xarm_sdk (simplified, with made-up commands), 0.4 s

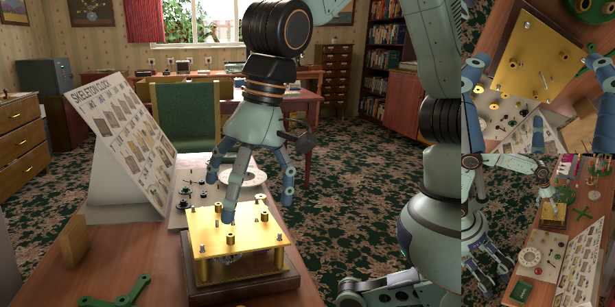R 340 374 127, 17 11 -98, 83 52 21, 136, tips 0 -76 147, 66 38 147, -66 38 147. Base. Camera 200 816 360, 32 -89 -33, -94 -33 -2
arm.set_servo_cartesian([340.0, 373.6, 127.1, 168.2, -0.2, 122.2])
arm.set_gripper_position(813)
arm.move_thumb(0.0, -76.2, 146.8)
arm.move_index(65.7, 37.9, 146.8)
arm.move_middle(-65.8, 37.8, 146.8)
base.move(0.0, 0.0, 0.0)

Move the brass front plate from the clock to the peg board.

arm.set_servo_cartesian([340.0, 374.5, 90.8, 168.1, -0.3, 121.7])
arm.set_gripper_position(815)
arm.move_thumb(0.0, -75.8, 146.8)
arm.move_index(66.1, 38.3, 146.9)
arm.move_middle(-65.9, 37.7, 147.0)
